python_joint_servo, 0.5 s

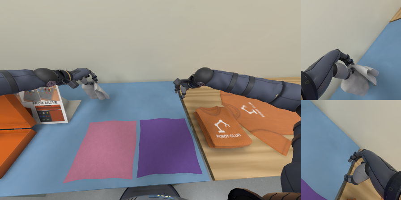R joints 92 54 -95 110 59 -63 56, 573 -206 114, 2 1 -100, 99 14 2, 44, tips 15 17 124, 24 77 125, 6 77 125, -10 40 66, -22 39 59. L joints 130 59 -146 99 77 -9 28, 639 310 173, 39 -10 -92, -83 41 -39, 0, tips 15 -43 122, 23 -57 124, 6 -56 124, -10 -43 56, -22 -42 51. Torso joints 619. Base. Head -3 46. Camera 131 -4 531, 70 -4 -72, -5 -100 0
right.servo_j([1.604, 0.949, -1.651, 1.927, 1.033, -1.094, 0.985])
right.gripper.move(0.044)
right.move_thumb(0.015, 0.017, 0.124)
right.move_index(0.024, 0.077, 0.125)
right.move_middle(0.006, 0.077, 0.125)
right.move_ring(-0.010, 0.040, 0.066)
right.move_little(-0.022, 0.039, 0.059)
left.servo_j([2.274, 1.028, -2.547, 1.736, 1.345, -0.163, 0.481])
left.gripper.move(0.000)
left.move_thumb(0.015, -0.043, 0.122)
left.move_index(0.023, -0.057, 0.124)
left.move_middle(0.006, -0.056, 0.124)
left.move_ring(-0.010, -0.043, 0.056)
left.move_little(-0.022, -0.042, 0.051)
torso.move(0.619)
base.move(0.000, 0.000, 0.000)
head.move(-0.051, 0.800)

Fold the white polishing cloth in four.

right.servo_j([1.602, 0.950, -1.651, 1.926, 1.032, -1.092, 0.984])
right.move_thumb(0.015, 0.018, 0.124)
right.move_little(-0.021, 0.039, 0.059)
left.servo_j([2.214, 1.145, -2.321, 1.693, 1.944, -0.590, -0.268])
left.move_thumb(0.016, -0.050, 0.119)
left.move_index(0.022, -0.053, 0.123)
left.move_middle(0.006, -0.052, 0.122)
left.move_ring(-0.010, -0.043, 0.057)
